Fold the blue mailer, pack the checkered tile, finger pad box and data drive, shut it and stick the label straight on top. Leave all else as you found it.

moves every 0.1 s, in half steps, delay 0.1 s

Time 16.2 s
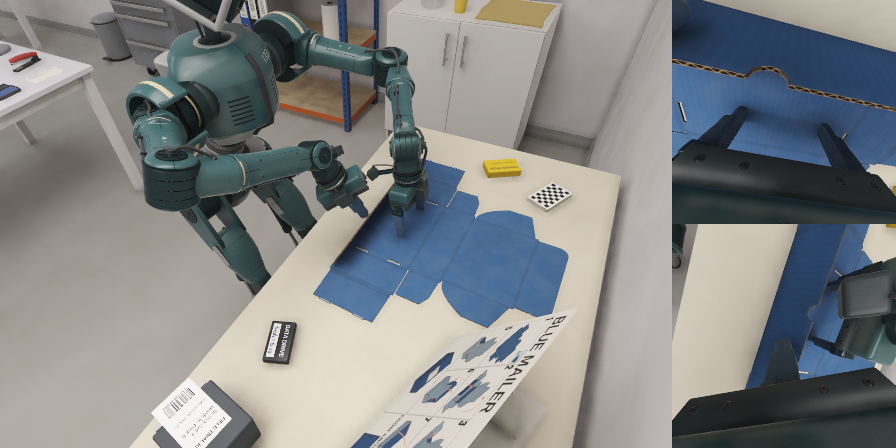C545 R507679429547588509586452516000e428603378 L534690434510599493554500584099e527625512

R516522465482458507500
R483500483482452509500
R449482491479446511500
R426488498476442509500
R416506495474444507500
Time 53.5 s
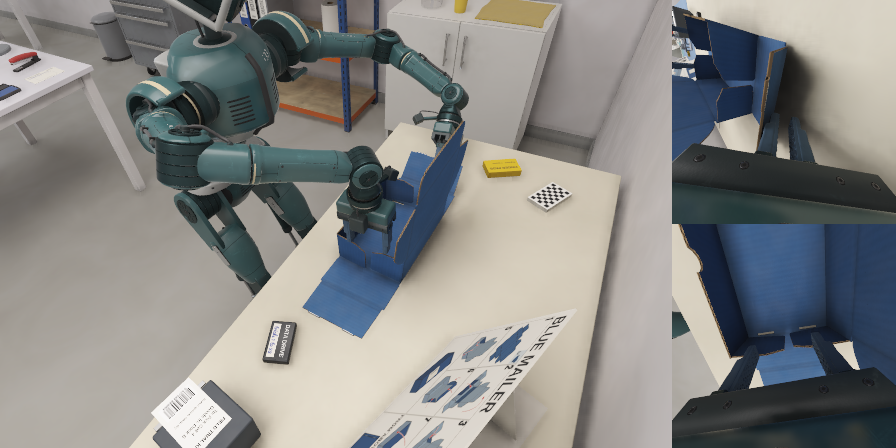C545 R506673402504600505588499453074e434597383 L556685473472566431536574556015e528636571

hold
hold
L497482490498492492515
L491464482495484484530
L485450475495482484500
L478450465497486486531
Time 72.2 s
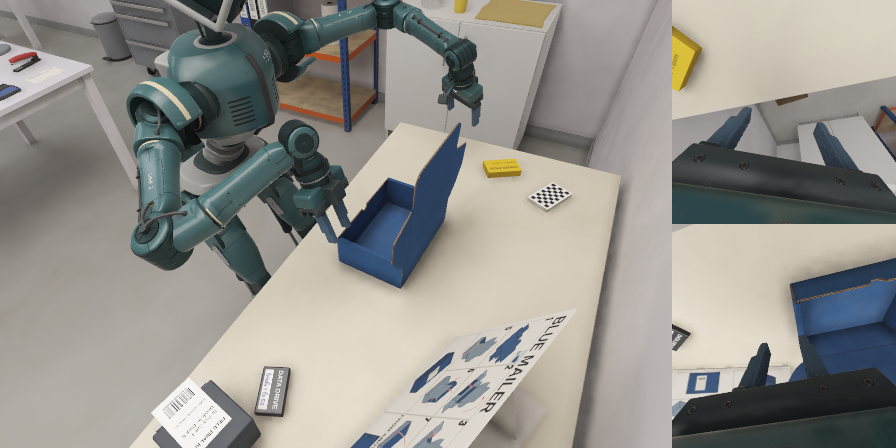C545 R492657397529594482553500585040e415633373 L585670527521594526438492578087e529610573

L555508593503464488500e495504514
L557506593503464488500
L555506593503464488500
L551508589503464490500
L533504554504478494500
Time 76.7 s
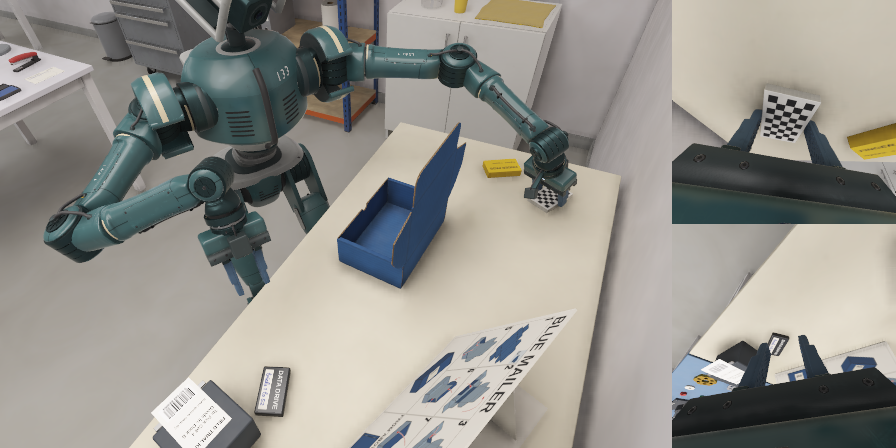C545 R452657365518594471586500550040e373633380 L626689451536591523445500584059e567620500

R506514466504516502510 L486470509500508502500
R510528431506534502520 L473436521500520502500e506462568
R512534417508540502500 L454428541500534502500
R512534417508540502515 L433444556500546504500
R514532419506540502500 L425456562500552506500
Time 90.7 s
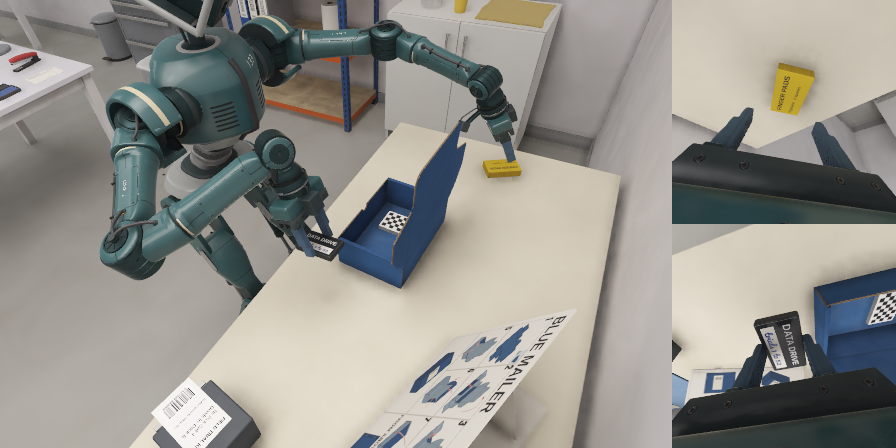C545 R482658390529594481553500584051e404632368 L603678481542591501497500600079e526619533

L500572502500500500466e498530492
L500546500e497516490
L500524500
hold
hold
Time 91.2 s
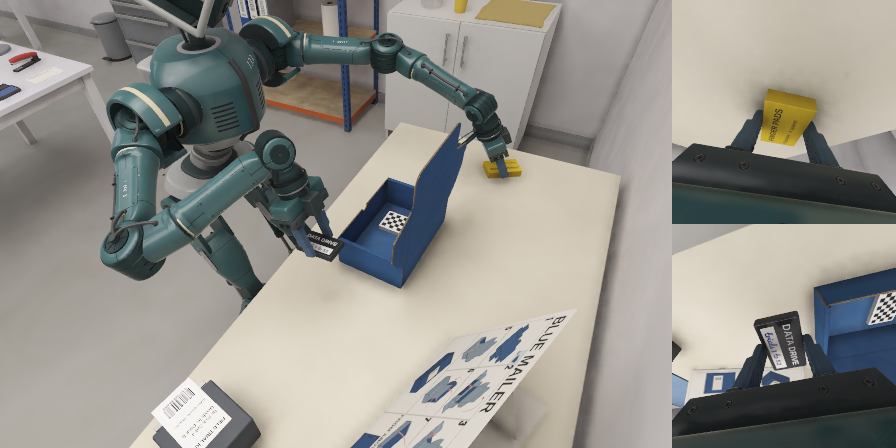C545 R482658390529594481553500584051e404633368 L603689481542591501497500600053e526623531

hold
R483500475 L482468493500502500500
R463500450 L461438486500504500500
R453498438 L434436474500508498490
R457500444 L412458467500510500500
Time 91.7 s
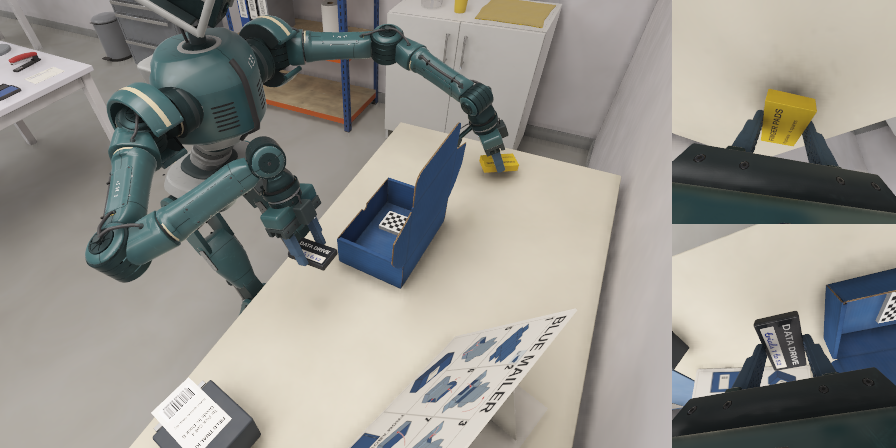C545 R476657381529594481553500585051e394632366 L595680478543590500501500600052e526617537

R476500467 L402470463500510502500
L400470463500512502500e497472524
R500500500 L400470463500512500500e497470514
R500500500 L402472463500512500500e498474502
L402472461500512502500e498478496
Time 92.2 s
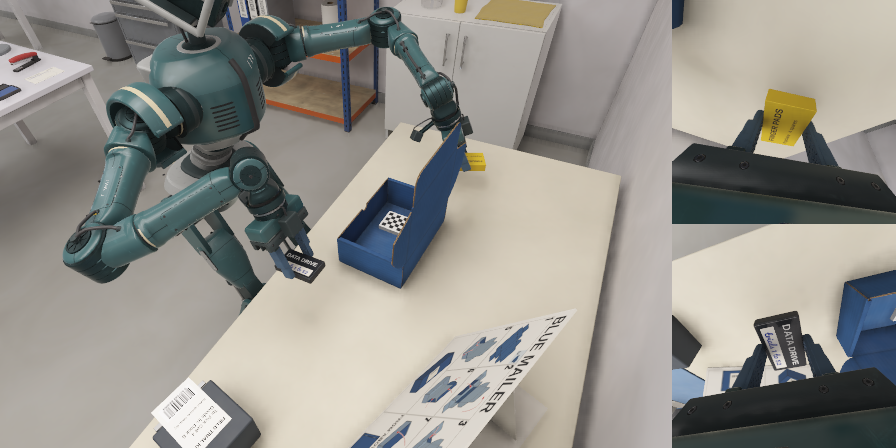C545 R473658377529594481553500585051e389631366 L568672469543590495511500599052e526610543

L400470459500512502500e497478490
L400472461500510500500e497480482
L400472459500512500500e497478474
L403472453500514502500e496478462
L409476443500514502500
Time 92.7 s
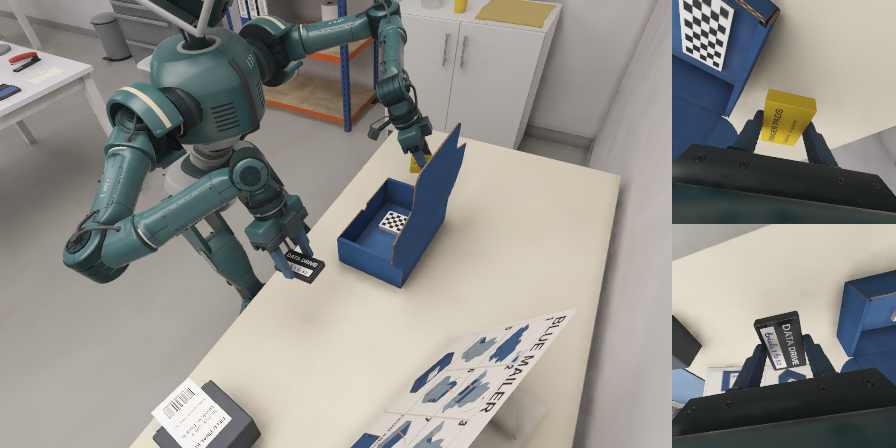C545 R473657377529594481553500584051e389631366 L541664458541591491523500597052e525604538

L418484430500516500500
L427490418500518500500
L441494409500518500500e483494415
L451498401500520500500e477498411
L456502396498520500500e473504413
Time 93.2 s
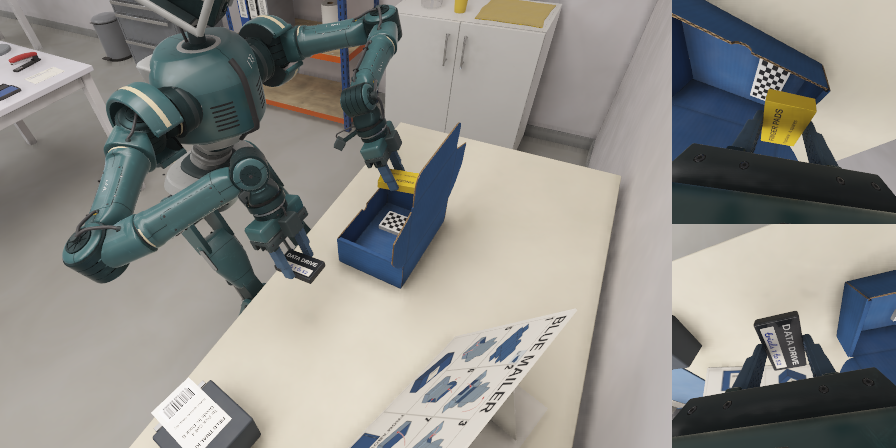C545 R473658377529594481553501584051e389631366 L523662436539591485538499593052e521602517

L458504396498520500500e469510418
L461504400498520500500e463512416
L465504412500518500500e464514430
L477500441500512500500e473508453
L490500472498506500500
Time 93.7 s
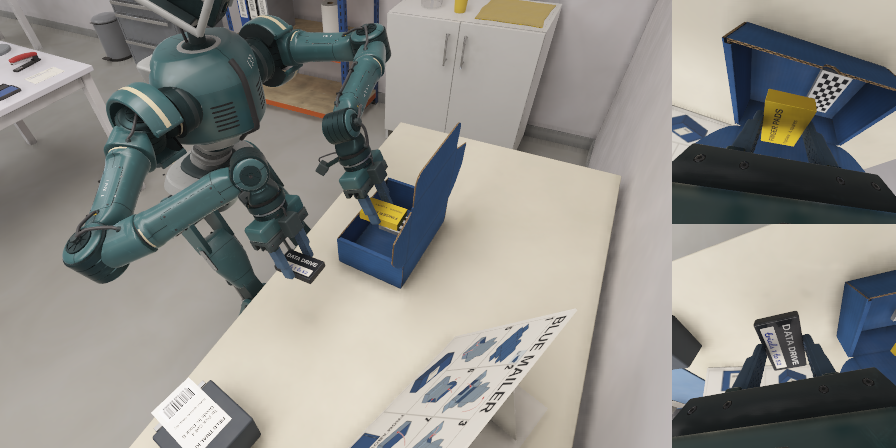C545 R473658377529594481554500584051e389631366 L513663412536591479552499585052e512605497

hold
hold
hold
hold
R500500500 L508540500500502500500
L516582497500504500500
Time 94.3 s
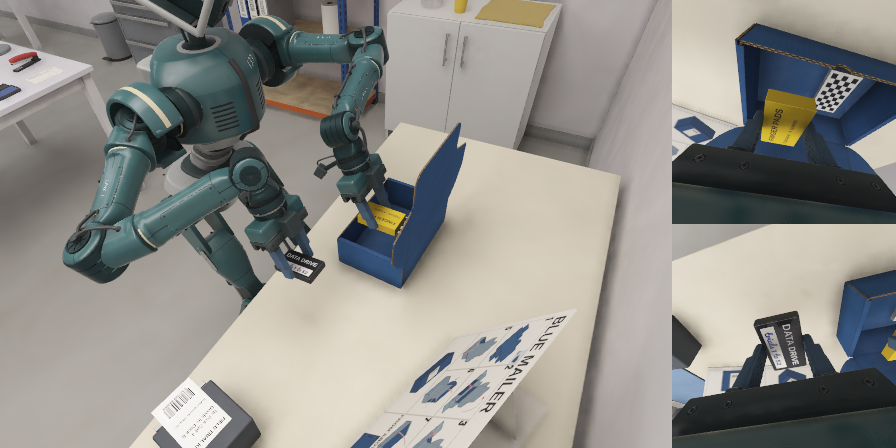C545 R473658377529594481553500585051e389631366 L513663411536591477553500585052e512607496

L514602497e501548490
L504596498500502498500
L498572500
L500548502500500500514
L500522500
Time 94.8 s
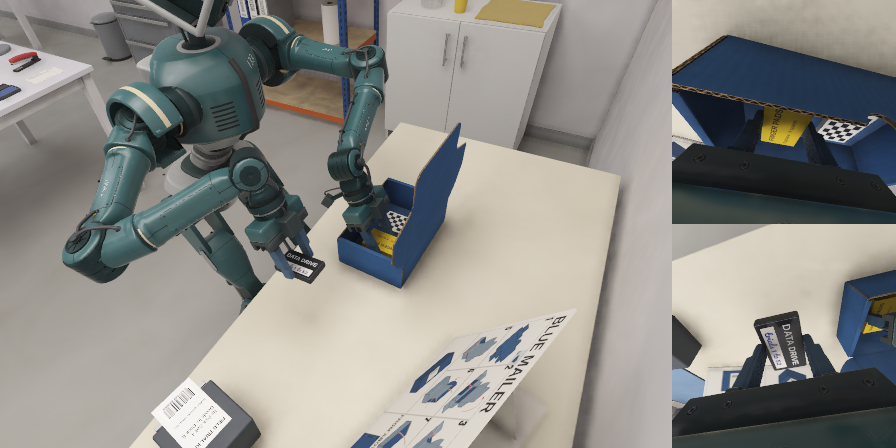C545 R473658377529594481553500584051e389631366 L515686411536591477555500584052e512618494

hold
L500500500
hold
hold
hold
L498458502
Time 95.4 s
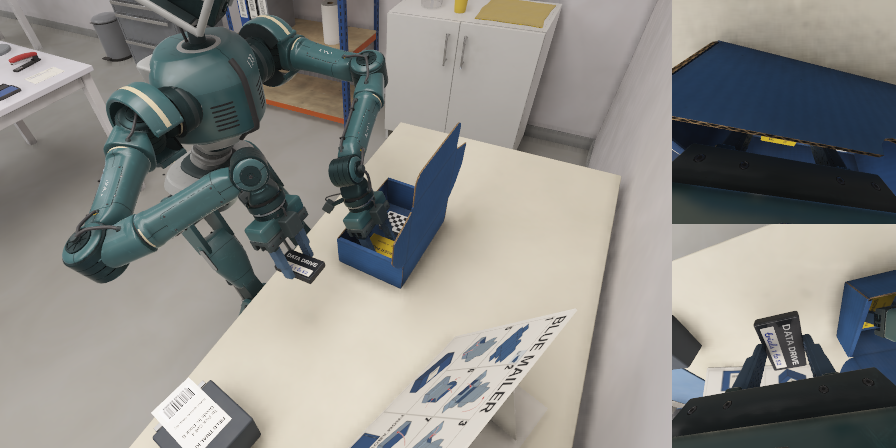C545 R473658377529594481553500584051e389631366 L515688411535591477555500584066e512619494

L496418508
L493402518e511444525
R506500506 L492412532e514446533
R534504528502500502500 L493428552502500502500e521454549
R563508553502500504500 L492444573502500504500e525460561
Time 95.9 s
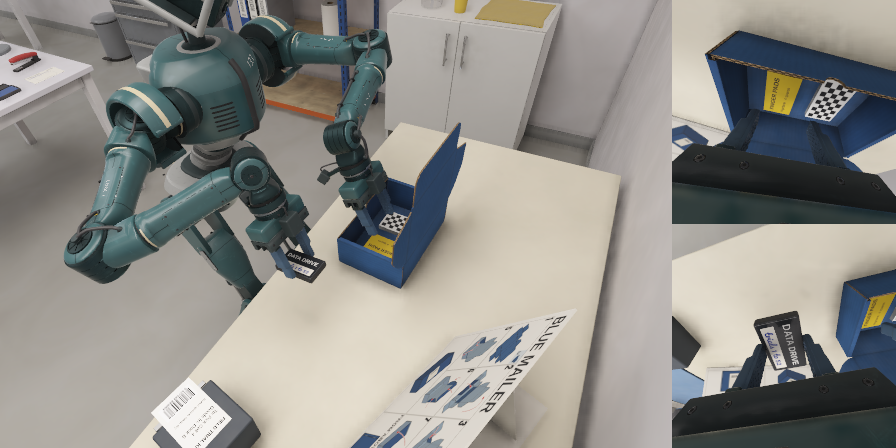C545 R475658379528594482553500585051e393632366 L514666418535591477555500584066e516606502

R580510566502500506500 L493464587502498506500
R582512570502500506500 L491478595502498506500
R578512568502500506500 L489488597504500504500
R578510568504500504500e592486535 L491490597504500504500
R578508566504500504500e584480538 L491490597504498504500
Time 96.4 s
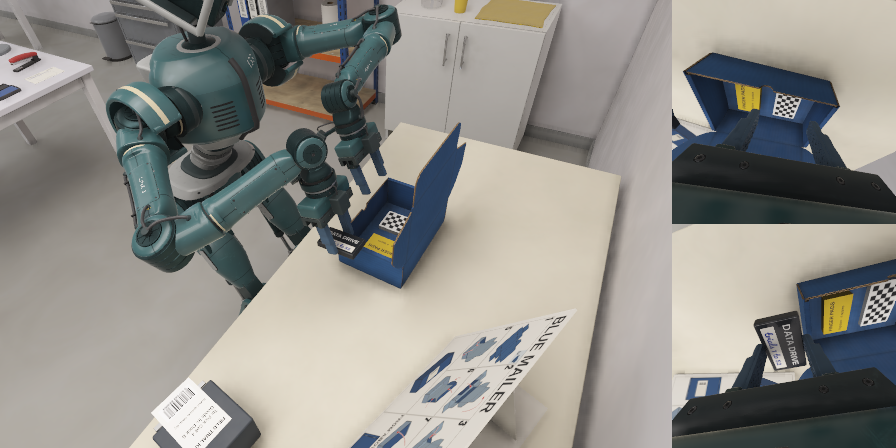C545 R497661397523596485554501584051e421632374 L511659443532592479555500584066e523601524

R578508566502500504500 L491490597504498506500
R576510564502500504500 L491492593e505492586
R569510558502500504500 L493492585502500504500e500494582
R544506538502500502500 L493496556e499498554
R519502517 L497498526
